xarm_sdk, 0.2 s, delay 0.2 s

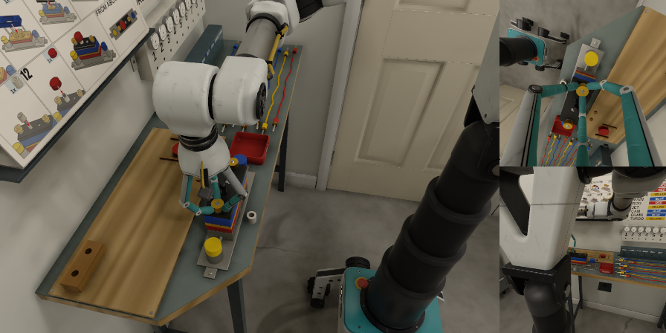R 484 135 110, -1 -14 -99, 98 -19 2, 19, tips 0 -16 198, 13 8 197, -15 8 199. Base. Camera 317 540 663, 16 -68 -72, -98 -21 -3
arm.set_servo_cartesian([483.9, 135.4, 110.1, 178.9, 7.8, 79.0])
arm.set_gripper_position(93)
arm.move_thumb(0.0, -15.9, 198.1)
arm.move_index(12.8, 7.5, 197.4)
arm.move_middle(-15.2, 8.1, 199.1)
base.move(0.0, 0.0, 0.0)

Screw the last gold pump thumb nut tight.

arm.set_servo_cartesian([483.3, 134.0, 109.6, 172.6, 3.6, 22.5])
arm.set_gripper_position(21)
arm.move_thumb(0.0, -5.2, 194.5)
arm.move_index(-1.8, 2.2, 192.9)
arm.move_middle(1.3, -5.1, 191.6)
